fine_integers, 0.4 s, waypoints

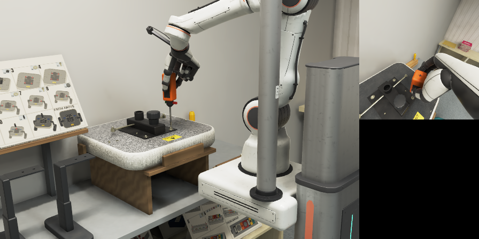R 535 -19 435, 39 12 -91, 34 -94 2, 35, tips 22 37 176, 33 94 178, 9 94 177, -14 61 79, -31 60 72. Base. Camera -692 1026 748, 72 -64 -27, -67 -74 -3
53531,-1903,43468,-29786,-5330,-6364,3531,2234,3714,17641,3297,9369,17804,886,9379,17744,-1425,6061,7940,-3147,5978,7197,0,0,0

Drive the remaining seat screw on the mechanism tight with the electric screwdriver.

53535,-1908,43201,-29858,-5370,-6379,2012,2438,7814,16241,3080,7179,17111,783,7637,17028,-1444,6091,7920,-3090,5977,7185,13,-8,-4
